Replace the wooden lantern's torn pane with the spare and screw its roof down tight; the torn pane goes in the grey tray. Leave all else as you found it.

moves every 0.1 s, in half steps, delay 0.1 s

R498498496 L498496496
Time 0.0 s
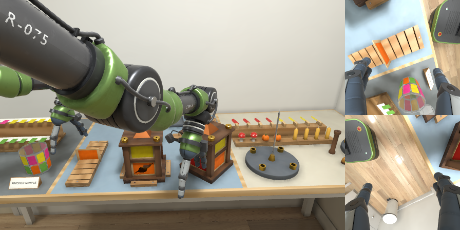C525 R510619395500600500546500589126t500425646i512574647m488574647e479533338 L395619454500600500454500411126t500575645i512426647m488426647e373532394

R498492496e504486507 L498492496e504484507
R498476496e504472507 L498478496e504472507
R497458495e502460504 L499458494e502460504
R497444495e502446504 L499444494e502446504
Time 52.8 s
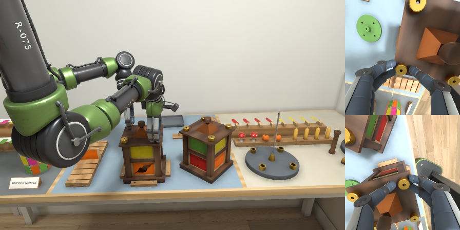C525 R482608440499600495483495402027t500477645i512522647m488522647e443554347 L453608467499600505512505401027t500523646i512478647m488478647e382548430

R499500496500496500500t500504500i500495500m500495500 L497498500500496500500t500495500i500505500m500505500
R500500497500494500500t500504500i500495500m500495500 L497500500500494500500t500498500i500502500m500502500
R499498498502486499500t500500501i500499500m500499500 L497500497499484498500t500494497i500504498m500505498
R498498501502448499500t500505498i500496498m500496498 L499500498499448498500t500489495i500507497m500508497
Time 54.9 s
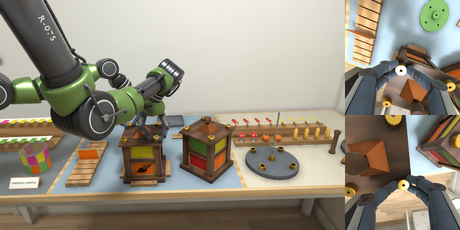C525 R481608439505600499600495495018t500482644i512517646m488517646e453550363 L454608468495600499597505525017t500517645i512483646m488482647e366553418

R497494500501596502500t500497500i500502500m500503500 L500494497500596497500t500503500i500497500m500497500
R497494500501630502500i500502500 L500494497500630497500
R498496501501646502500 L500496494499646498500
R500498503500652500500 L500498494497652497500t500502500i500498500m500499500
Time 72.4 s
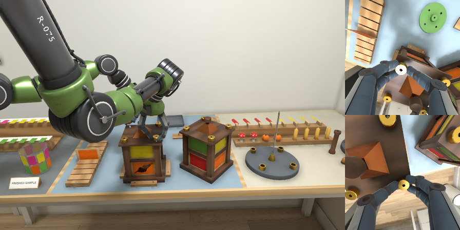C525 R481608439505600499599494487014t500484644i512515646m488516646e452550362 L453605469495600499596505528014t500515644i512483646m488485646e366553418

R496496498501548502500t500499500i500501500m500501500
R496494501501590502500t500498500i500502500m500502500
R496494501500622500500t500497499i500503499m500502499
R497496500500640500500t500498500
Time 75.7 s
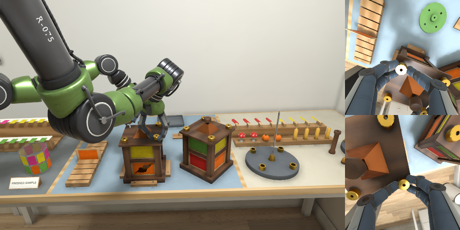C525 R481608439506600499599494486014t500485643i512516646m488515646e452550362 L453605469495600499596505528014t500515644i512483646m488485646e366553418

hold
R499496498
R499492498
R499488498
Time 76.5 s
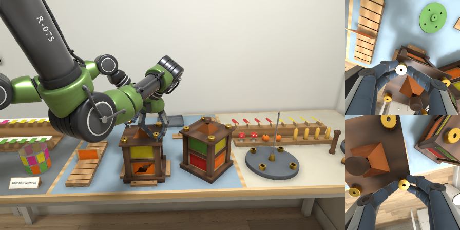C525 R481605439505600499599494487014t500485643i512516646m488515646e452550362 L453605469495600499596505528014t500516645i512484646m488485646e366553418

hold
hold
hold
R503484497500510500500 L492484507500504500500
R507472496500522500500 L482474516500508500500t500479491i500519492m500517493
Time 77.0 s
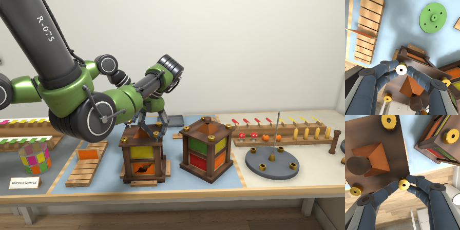C525 R481605439505600499599494487014t500485643i512516646m488515646e452550363 L453605469495600499596505528014t500516645i512484646m488485646e366553418

R519468494500546500500 L463486540499516498500
R528476492500566497500t500524488i500476489m500478490 L443514560499522498500
R535490491499582498500 L436554569499526498500
R536500493499590498500 L437588568499524498500
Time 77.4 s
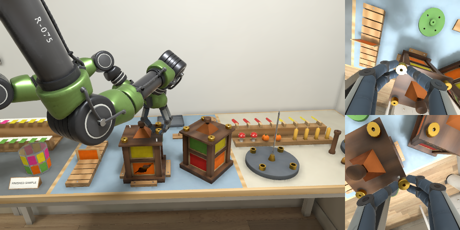C525 R484601438505600497593494463014t500485643i512516646m488515646e452551361 L448604475496600499598505520014t500516645i512484646m488485646e365553418

R539514493499594498500 L448614556499522498500
R540524492500594497500 L459630544500518497500
R540538492500594497500 L469640532502512499500
R542550490500594497500 L476642521502508499500
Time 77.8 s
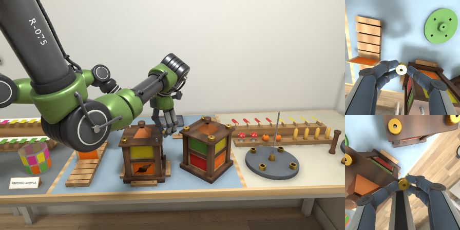C525 R491603437504600494563493422014t500485643i512516646m488515646e451552357 L440622484496600498600504508014t500516645i512484646m488485646e365553421

R539568490500594500500 L484634512
R540584492500594500500 L488620508
R537606491499586498500 L494592502500502500500
R533622492499576498500 L496566501
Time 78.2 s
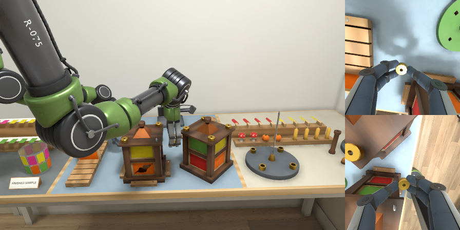C525 R498616436499600492510492401014t500485643i512516646m488515646e449553353 L437645487496600498600504505014t500516645i512484646m488485646e370551428

R525634492500560497500 L499546498
R518638493500544497500 L497534497t500480491i500518492
R510626494500528497500 L499522498
R505610496502516499500 L497510497
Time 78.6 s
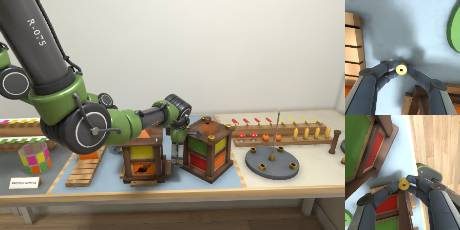C525 R501635436497600492484491402014t500485643i512516646m488515646e451552355 L437651487496600498600504504014t500516645i512484646m488485646e372550431

R500582497 Lt500479491m500517492
R500558497
R497540497
R497530497
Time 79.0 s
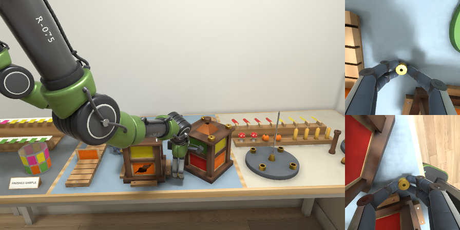C525 R502648435497600492479492403014t500485643i512516646m488515646e454551360 L437652487496600498600504504014t500516645i512484646m488486646e373550431

R497520497
hold
hold
R499500498
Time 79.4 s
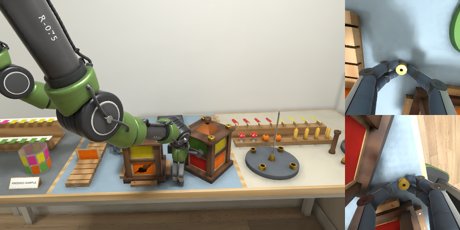C525 R502652435497600492479492403014t500485643i512516646m488515646e456550362 L437652487496600498600504504014t500516645i512484646m488486646e373550431

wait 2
Rt500518492i500481492m500483493 Lt500484493i500514494m500513494
Rt500506498i500493498m500494498 L499498498500498500500t500494498i500505498m500505498
R499496498500498500500t500499500i500501500m500501500 Lt500501500i500499500m500499500
Rt500499500i500502500m500502500 Lt500502500i500498500m500498500
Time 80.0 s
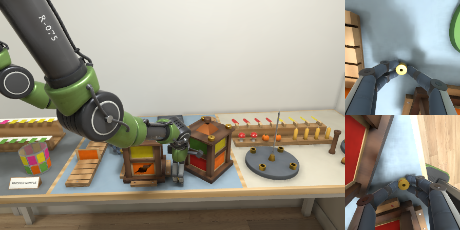C525 R502652435497600492479492403015t500484644i512516646m488515646e456550363 L437652487496600498600504505015t500516645i512483646m488485646e373550431

Rt500498500i500503500m500503500 L499496498t500503500i500497500m500497500
R499494498t500497500i500504500m500504500 L499492498t500504500i500496500m500496500
R499476498t500493501i500507500m500508500 L499474498t500507500i500494500m500493500
R499452498i500505500m500506500 L500448497
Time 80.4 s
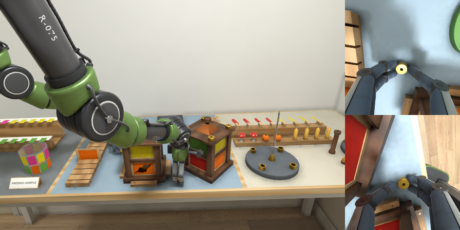C525 R502652435497600492480492402021t500481644i512520647m488519646e456550362 L437652487496600498600504505022t500520645i512480646m488482646e373550431

R497418500 L500412494502502499500
R496388501500498500500t500498501 L501382492502506499500
R494368505500496500500 L501362486500512500500
R491358511500494500500 L503354479501518502500
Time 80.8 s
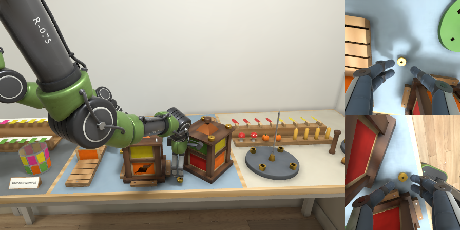C525 R502641436497600493480492402032t500475645i512525647m488524646e452551358 L438641487497600499600503504033t500526645i512475646m488476646e368552426

R488356516499490498500 L506352471500526503500
R484358524500486500500 L510354462500534503500
R476360534500480500500 L513356451498544501500
R471364543500476500500 L517362437500556500500
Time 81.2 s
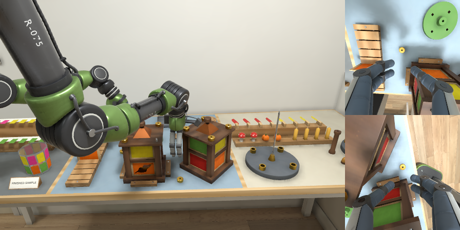C525 R500616439498600493486492401033t500474646i512525647m488525646e449552355 L439615482496600500599504489033t500526645i512475646m488476646e364553421

R463372556500468500500 L523372422500570500500
R455382568500460500500 L528384410501582502500
R444404585503450500500 L530404400500592503500
R438430599503444500500 L533426395500598503500
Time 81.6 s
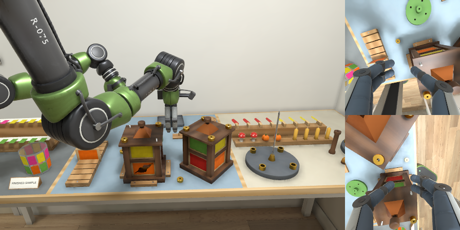C525 R494597448500600493504493400033t500474646i512525647m488525646e452551362 L443595470496600502589505454033t500526645i512475646m488476646e366553420

R437474602503442500500 L533452392498600501500
R441514596503446500500 L535478390500602500500
R451552574503458500500 L535508390499602498500
R465574551503470500500 L533538392499598498500
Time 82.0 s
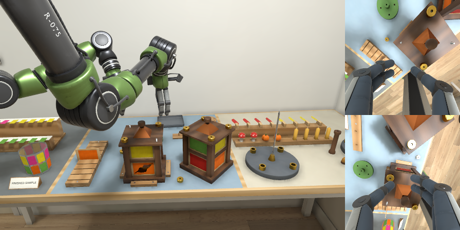C525 R486592462502600494530493405033t500474646i512525647m488525646e454547371 L447588456497600505558506419033t500526645i512475646m488476646e369553420

R478574527 L526570408497582500500
R491562511501492502500 L519590430498562501500
R495548504 L513586457500538500500
R497538500 L507570478
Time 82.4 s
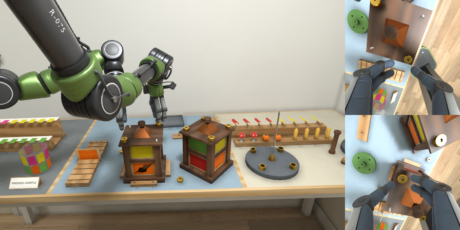C525 R482603469503600495543494410033t500474646i512525647m488525646e454545376 L452597441499600506514506401033t500526645i512475646m488476646e372552419

R499526498 L501552492
L497542497
L497528497
hold
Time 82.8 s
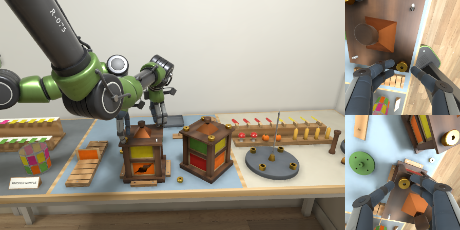C525 R482608469502600495543494410033t500474646i512525647m488525646e454545376 L453607439500600506506506400033t500526645i512475646m488476646e372552418

hold
hold
hold
Rt500504500i500496500m500497501 Lt500497500i500504500m500503500
Rt500512500i500488500m500489501 Lt500489500i500511500m500511500
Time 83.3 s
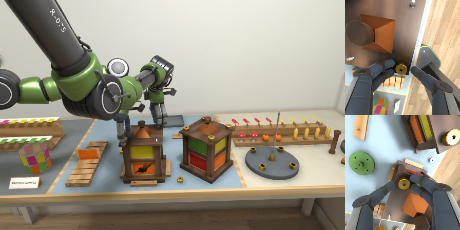C525 R482608469502600495543494410033t500474646i512525647m488525646e454545376 L453609438500600506506506400033t500526645i512475646m488476646e372552418

R499500496i500488500m500489500 Li500511500
R499500496502498499500t500504499i500496499m500496499 L499500498498498501500t500498500i500502500m500501500
Rt500513493i500489495m500489495 Lt500488494i500510496m500510496
R499502498500498500500t500526485i500480490m500480490 L499502498500498500500t500475486i500520491m500520491
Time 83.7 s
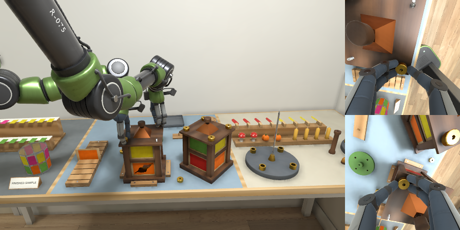C525 R482609469502600495543495410018t500482646i512517647m488518647e454546376 L453609439500600506507506400019t500518645i512482647m488482646e373552418

R499500498499496498500t500533479i500474487m500474487 L499502498502496499500t500468481i500527487m500527487
R499500498497490500500t500531481m500475488 L497500497503490500500t500470482i500525488
R499500498499482498500i500474487 L497500497503482500500i500525488m500526488
R499498498499464498500 L497500497503464500500
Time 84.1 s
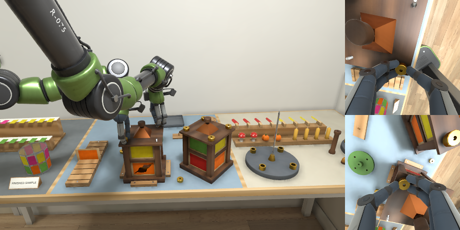C525 R482609469503600495545494411013t500485643i512516646m488516645e454545376 L453609438500600506509506401014t500515643i512485645m488484645e372552418

R499498498500442500500t500530482m500474488 L499498498500442500500
R497498497500416500500 L500498497499410498500
R496498498501394502500 L502498499499380498500
R497498497501380502500 L502498499499360498500
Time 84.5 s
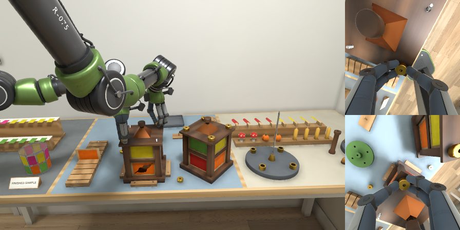C525 R481609469505600495567493426013t500486643i512516646m488516645e456543379 L453609438497600507535507407013t500515643i512485645m488484645e369553416

R497498497501372502500 L502498499499350498500
R497498497500370503500 L500500500499346498500
R499498496500370503500 L500500503500354500500
R499498496498370501500 L498500501500392497500
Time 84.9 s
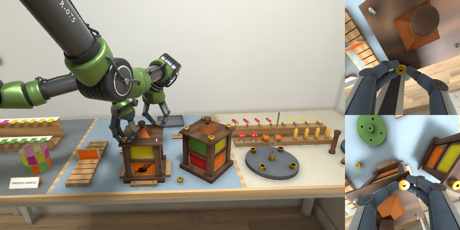C525 R481609468507600499598493483013t500486643i512516645m488516645e460538387 L454609439493600503590508458013t500515643i512485645m488484645e361554413

R502498496500376500500
R500498497500408500500 L499498498500472497500
R500498497500446500500
hold
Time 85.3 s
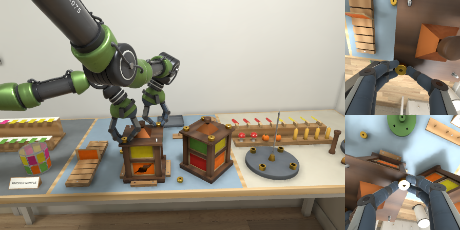C525 R481609468506600504587492550013t500485643i512516645m488516645e462531396 L454609439493600499600507503013t500515643i512485645m488484645e358554411

hold
hold
Lt500471484i500526487m500526487
Rt500523488i500480491m500480492 Lt500478489i500520491m500520491
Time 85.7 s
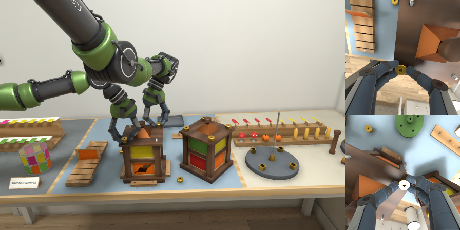C525 R481609468506600504583493555013t500485643i512516645m488516645e462531397 L454609439493600499600507504013t500515643i512485645m488484645e358554411

R500498500498500501500t500508497i500493498m500493498 Lt500492497i500507498m500507498
R500496500498502501500t500499500i500501500m500501500 L497498497502502499500t500501500i500499500m500499500
Rt500498500i500502500m500502500 L497498497500502497500t500502500i500498500m500498500
R499496498498504504500t500498500i500503500m500503500 L497496497502504496500t500502500i500497500m500497500
R499494498498512504500t500498500i500504500m500504500 L499496498500512497500t500502500i500497500m500497500
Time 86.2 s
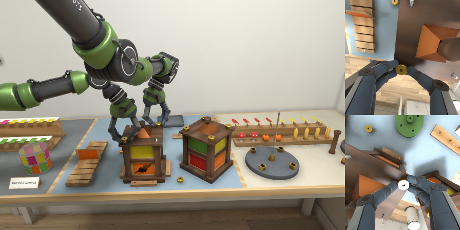C525 R481609468506600504584493555018t500482644i512518646m488518646e462530397 L454609439493600500600507503018t500518643i512483646m488482646e357554411

R497492497500526503500t500498500i500503500 L499494498500526497500
R497494497498562501500 L499494498500562497500
R496496498498598501500i500501500 L500496497499598498500
R497498500500626503500t500497500i500502500m500502500 L500498494499626498500t500501500i500498500m500499500
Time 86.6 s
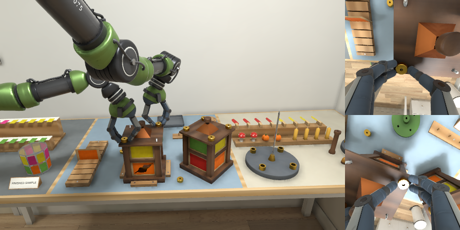C525 R481608468505600502590495543024t500480644i512521646m488521646e462531396 L453608439495600501599505490023t500520644i512480646m488479646e357554411

R497498500501640502500t500497501 L502498493499640498500
R497498500501646502500t500497501 L502496493497646497500m500499500
R496498501501648502500t500497501i500501500 L499496496497648497500t500501500i500499500m500499500
R498498501500648500500i500501501m500501501 L496498495499648498500t500503501i500498500m500498500
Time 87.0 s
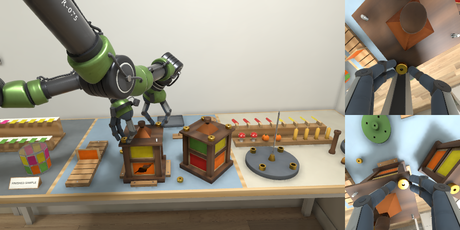C525 R482608468505600499596495474028t500477645i512523646m488523646e460539386 L453608439496600504569506428025t500520644i512478646m488479646e364554414

R500500500500640500500 L495500497500640500500
R498500501502602499500 L495500497500604500500t500503502m500498501
R498500501503558500500 Lt500502501
R498498501 L497498497498526501500
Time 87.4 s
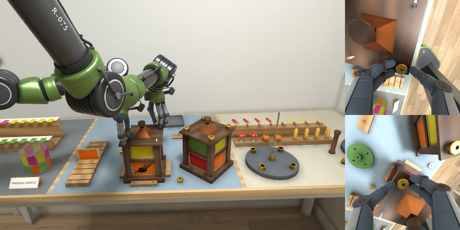C525 R482608468503600495553494415031t500475645i512524647m488524647e455545377 L453608439500600506502506400030t500523645i512477646m488477646e373552418

Lt500501500
hold
hold
Rt500503501i500495500m500495500 L499500498t500496500i500503501m500505500
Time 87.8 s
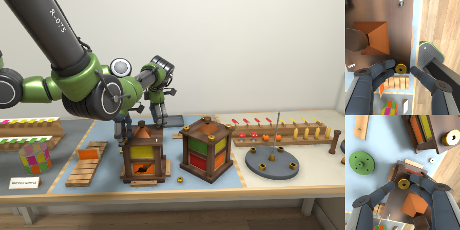C525 R482608469502600496543495410031t500475645i512524647m488524647e454545376 L453608438500600505490505401032t500525645i512477646m488476647e374552419

R499500498500498500500t500509501m500494500 L500500500500498500500t500495500i500509501m500506500
R500500497500496500500t500505500i500494500m500494500 L500500500502496499500t500495500i500504500m500506500
R500500497500494500500t500506500i500494500m500494500 L498500501502494499500t500495500i500506500m500506500
R499500498500486500500t500503499i500498499m500497499 L497500500500484500500t500495500i500501499
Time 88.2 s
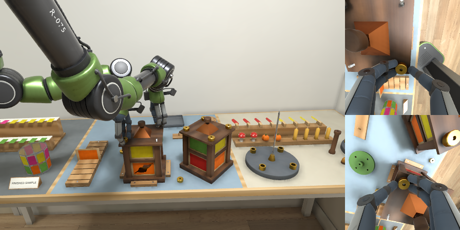C525 R482609469502600496545495411020t500481646i512519647m488519647e454545376 L453609439500600505491505401022t500520645i512481647m488481647e374552419

R497498500500448500500t500508497i500495498m500494498 L497500497500448500500t500499499i500503499m500502499
R496498498501406502500t500513494i500491496m500490496 L499500496497406500500t500493497i500507497m500507497
R496498498501372502500t500516493i500488495m500488495 L502500496499372498500t500486494i500512496m500512495
R496496498501356502500t500516493i500487495m500487495 L503498497499356498500t500484493i500514495m500513495
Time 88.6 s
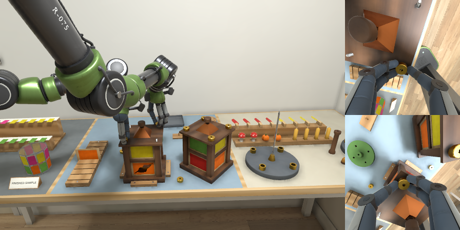C525 R482609469504600496569495428016t500484645i512517646m488517646e456544378 L453609439499600505522505403017t500517645i512483646m488483646e372552418

R495496497501348502500t500516493 L503496497499348498500i500514495m500513495
R496494495500346503500 L502496499499346498500m500513495
R499496496500346503500 L501498502500346497500
R500496494498354501500 L500498503502354499500
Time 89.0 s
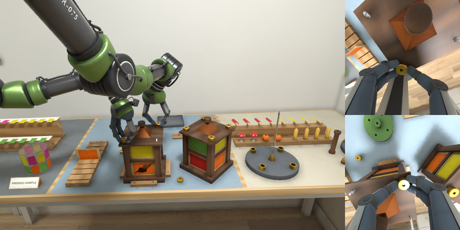C525 R481609468506600500600494501015t500484645i512516646m488516646e461537389 L453609439495600503586506449015t500517644i512484646m488485646e362554413

R500496494498394501500 L501498502502392496500
R499496496498438501500
hold
L502498499502490499500
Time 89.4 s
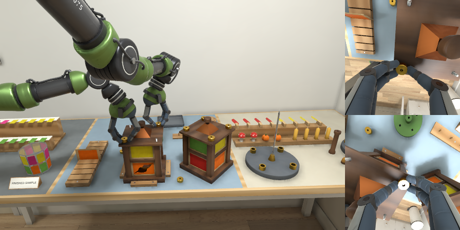C525 R481609468504600503585495553015t500484645i512516646m488516646e462530397 L453609439495600500600505502015t500517644i512485646m488485646e357554411

hold
R499496498
hold
Rt500512495i500491497m500491497 Lt500488496i500510497m500509497
R499496498502502499500t500504499i500497499m500497499 L500496500500502500500t500496499i500503499m500503499
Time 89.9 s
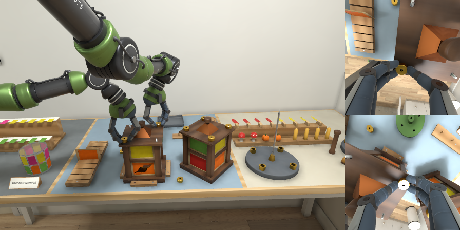C525 R481609468504600502583495555015t500484645i512516646m488516646e463529398 L453609439495600500600505505015t500517644i512485646m488485646e356554411

R497494497500512500500t500499500i500501500m500501500 L500496500500512500500t500501500i500499500m500499500
R497494497500550500500t500498500i500502500m500502500 L499496498499552498500t500502500i500498500m500498500
R496492498501594502500t500497500i500503500m500503500 L500494497499596498500t500503500i500497500m500497500
R496494498501628502500t500497500i500503500 L500494494499630498500
